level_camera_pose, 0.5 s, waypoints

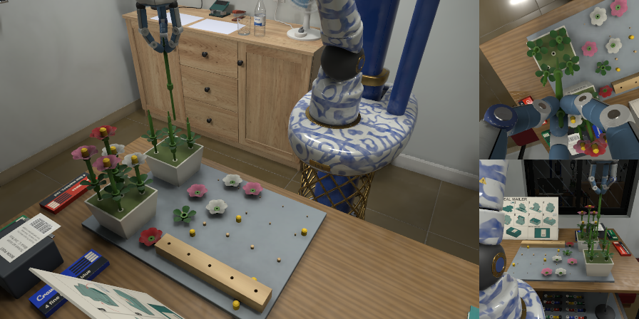R -171 261 780, 0 100 0, 8 0 -100, 2, tips 0 -8 146, 9 5 146, -8 4 146. Base. Camera 1426, 0 60 80, 100 1 0
R457565445500600500508500400002t500500500i500500500m500500500 B500500500

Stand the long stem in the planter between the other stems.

R455586448500600500508500400024t500521486i472483476m530486475
